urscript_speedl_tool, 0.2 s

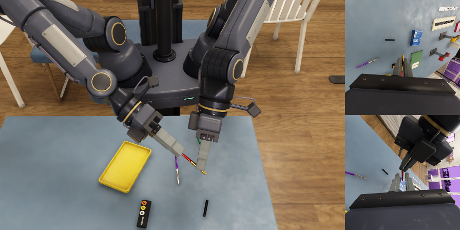R 12 579 444, 77 46 -45, 21 -84 -49, 14. L 66 598 420, -18 83 -53, -16 -55 -82, 6. Camera 750, 0 72 69, 100 0 0

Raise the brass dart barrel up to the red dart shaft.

speedl(in_tool([-0.002, 0.002, 0.003, 0.01, -0.01, -2.05]), a=5) # right
rq_move(222) # right
speedl(in_tool([0.000, 0.000, 0.000, 0.00, 0.00, 0.00]), a=5) # left
rq_move(255) # left
